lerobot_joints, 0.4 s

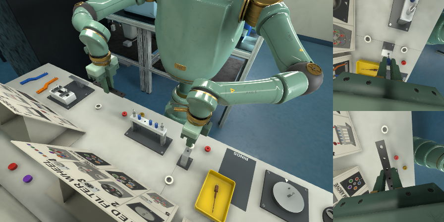R joints 70 37 -72 101 115 -120 11, 448 -169 193, -1 0 -100, -100 -1 1, 17. L joints 70 41 -78 95 106 -106 -3, 471 211 147, 1 -1 -100, -100 -2 -1, 11. Torso joints 484. Base. Camera 809 280 642, -61 -31 -73, -50 87 5
{"right_j1.pos": 70.1, "right_j2.pos": 36.7, "right_j3.pos": -72.4, "right_j4.pos": 101.1, "right_j5.pos": 114.8, "right_j6.pos": -119.9, "right_j7.pos": 11.1, "right_grip.pos": 15, "left_j1.pos": 69.6, "left_j2.pos": 40.6, "left_j3.pos": -78.3, "left_j4.pos": 94.6, "left_j5.pos": 106.2, "left_j6.pos": -105.9, "left_j7.pos": -3.1, "left_grip.pos": 10, "t1.pos": 484.4, "forward.pos": 0.0, "left.pos": 0.0, "turn_left.pos": 0.0}

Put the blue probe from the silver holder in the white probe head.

{"right_j1.pos": 70.1, "right_j2.pos": 36.7, "right_j3.pos": -72.4, "right_j4.pos": 101.1, "right_j5.pos": 114.8, "right_j6.pos": -119.9, "right_j7.pos": 11.1, "right_grip.pos": 0, "left_j1.pos": 74.0, "left_j2.pos": 41.5, "left_j3.pos": -78.5, "left_j4.pos": 96.4, "left_j5.pos": 112.0, "left_j6.pos": -110.0, "left_j7.pos": -0.1, "left_grip.pos": 0, "t1.pos": 484.5, "forward.pos": -0.1, "left.pos": 0.0, "turn_left.pos": 0.0}
